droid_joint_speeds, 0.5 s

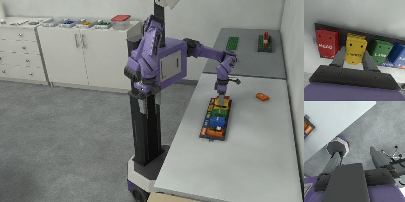R joints 162 -17 -49 111 51 -85 -31, 372 -445 1069, 0 0 -100, 0 -100 0, 94. L joints 63 47 111 122 32 124 51, 410 140 851, 0 0 -100, 42 -91 0, 51. Torso joints 681. Base. Camera 1239 -1333 1778, -61 63 -48, 74 67 -5

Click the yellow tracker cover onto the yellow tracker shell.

[0.00, 0.00, 0.00, 0.00, 0.00, 0.00, 0.00, 0.00, -0.10, 0.00, -0.03, -0.02, -0.05, -0.11, 0.04, 0.56, 0.000, 0.000, 0.000, 0.000]
